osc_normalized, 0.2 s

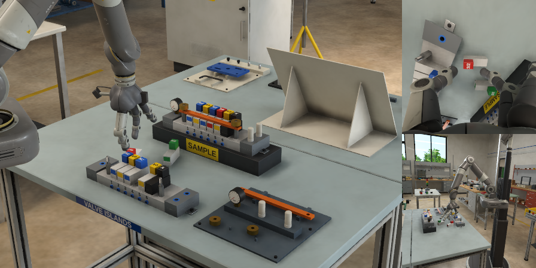R 480 167 97, 2 2 -100, 69 72 3, 51, tips 0 -38 176, 30 125 157, 0 36 178, -30 122 159. Base. Camera -142 -1549 938, 41 81 -42, 89 -46 -2

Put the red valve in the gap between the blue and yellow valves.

[0.003, 0.001, -0.035, 0.000, 0.000, 0.000, 0.32, 0.000, 0.000, 0.000, 0.000, 0.000, 0.000, 0.000, 0.000, 0.000, 0.000, 0.001, -0.006, 0.000, 0.000, 0.000]
